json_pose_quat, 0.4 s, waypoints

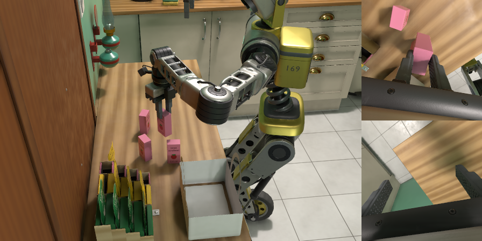R 380 -349 309, 0 0 -100, 0 100 0, 110. L 344 282 187, 0 -1 -100, -62 -79 1, 27. Base. Camera 61 1336 949, 17 -79 -59, -98 -21 0
{"right": {"position": [0.380, -0.349, 0.309], "rotation": [0.001, 0.000, -1.000, 0.000], "gripper": 0.110}, "left": {"position": [0.344, 0.282, 0.187], "rotation": [0.005, 0.945, -0.326, 0.000], "gripper": 0.027}, "base": [0.000, 0.000, 0.000]}

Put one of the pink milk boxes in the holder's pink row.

{"right": {"position": [0.380, -0.348, 0.308], "rotation": [0.000, 0.000, -1.000, 0.000]}, "left": {"position": [0.360, 0.405, 0.183], "rotation": [0.001, 0.849, -0.529, 0.000], "gripper": 0.026}}
